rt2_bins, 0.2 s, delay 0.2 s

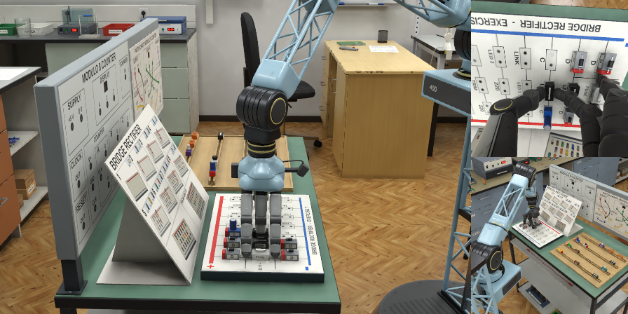R 788 269 51, 0 -1 -100, 27 96 -1, 12, tips 0 -19 174, 30 95 176, 0 17 177, -30 95 176. Camera 1096 1321 630, -22 -91 -35, -97 23 -1

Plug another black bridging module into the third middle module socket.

0 129 126 141 128 128 130 231 128 127 128 128 128 128 128 129 129 128 128 128
